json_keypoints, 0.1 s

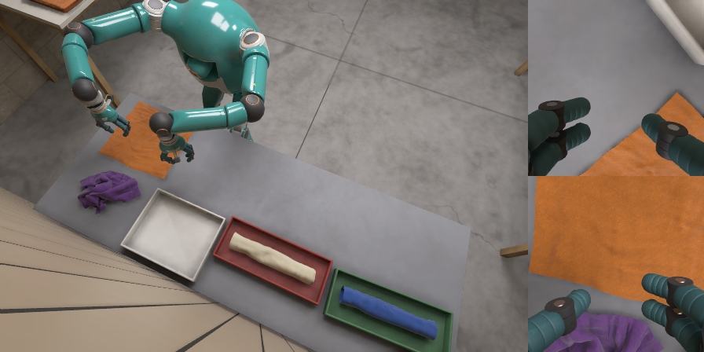R 579 -142 166, 0 0 -100, -34 94 0, 40, tips 0 -29 146, 12 28 147, -12 28 146. L 580 150 159, 0 0 -100, 69 -72 0, 40, tips 0 29 145, 12 -28 146, -12 -28 147. Base. Camera 914 637 1116, -39 -15 -91, -41 91 2
{"right": {"points": [578.4, -142.1, 286.2, 588.8, -170.1, 166.2, 568.5, -113.5, 166.3], "thumb": [0.0, -29.0, 145.6], "index": [11.5, 28.3, 146.6], "middle": [-11.5, 28.1, 146.3]}, "left": {"points": [579.6, 149.4, 279.4, 600.7, 128.0, 159.4, 559.0, 171.3, 159.4], "thumb": [0.0, 29.1, 145.0], "index": [11.5, -28.2, 146.3], "middle": [-11.5, -28.1, 146.9]}, "base": [0.0, 0.0, 0.000]}

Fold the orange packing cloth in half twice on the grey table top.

{"right": {"points": [578.5, -141.7, 286.2, 588.9, -169.6, 166.2, 568.7, -113.2, 166.2], "thumb": [0.0, -29.2, 145.8], "index": [11.5, 27.9, 146.6], "middle": [-11.5, 27.9, 146.3]}, "left": {"points": [579.8, 149.8, 279.3, 600.8, 128.4, 159.3, 559.1, 171.6, 159.3], "thumb": [0.0, 29.5, 145.1], "index": [11.5, -28.2, 146.1], "middle": [-11.5, -27.9, 146.3]}, "base": [-5.5, -26.0, 0.000]}
